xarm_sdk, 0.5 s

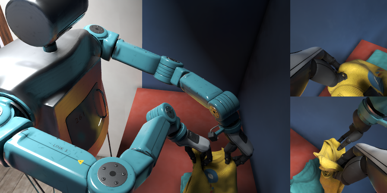R 511 23 227, 14 1 -99, 99 5 14, 1, tips 11 40 123, 22 53 125, 5 59 126. L 616 53 228, -17 1 -98, -98 5 17, 0, tips 20 -41 124, 20 -57 126, 2 -51 124. Base. Camera 488 -487 886, -24 74 -63, 95 31 1
right.set_servo_cartesian([510.7, 23.3, 227.1, 172.2, -0.1, 93.0])
right.set_gripper_position(7)
right.move_thumb(11.3, 40.4, 122.8)
right.move_index(22.0, 53.2, 125.0)
right.move_middle(5.2, 59.1, 126.0)
left.set_servo_cartesian([615.6, 52.8, 228.0, 169.9, -0.1, -93.1])
left.set_gripper_position(0)
left.move_thumb(20.3, -40.7, 123.6)
left.move_index(20.5, -56.9, 125.9)
left.move_middle(1.6, -51.5, 124.2)
base.move(0.0, 0.0, 0.0)

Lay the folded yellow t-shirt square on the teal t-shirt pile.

right.set_servo_cartesian([510.2, 23.4, 227.4, 172.2, 0.0, 93.0])
right.set_gripper_position(0)
right.move_thumb(20.4, 75.1, 103.8)
right.move_index(19.0, 30.2, 112.8)
right.move_middle(5.0, 43.4, 118.3)
left.set_servo_cartesian([615.7, 53.1, 228.2, 170.1, -0.2, -93.1])
left.move_thumb(21.0, -76.3, 103.6)
left.move_index(19.1, -30.0, 112.5)
left.move_middle(4.9, -41.3, 118.8)
base.move(13.0, -1.6, -6.9)
